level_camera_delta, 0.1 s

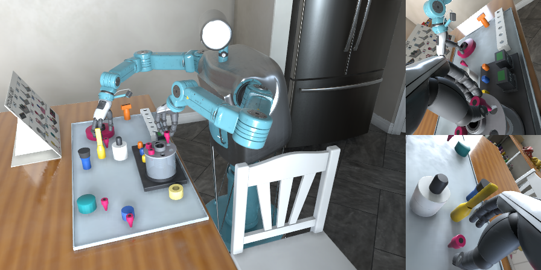R -414 722 1317, 0 100 0, -37 0 -93, 60, tips 15 9 124, 21 84 125, 4 85 125. L -129 621 1140, -2 100 0, 75 2 -67, 16, tips 15 -30 124, 22 -60 125, 4 -62 126. Base. Camera 804, 0 49 87, 100 0 0

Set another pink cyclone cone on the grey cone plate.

R500500500500500500501t500500500i500500500m500500500 L503508501501500505485t500497499i499501500m500503499 B500500500
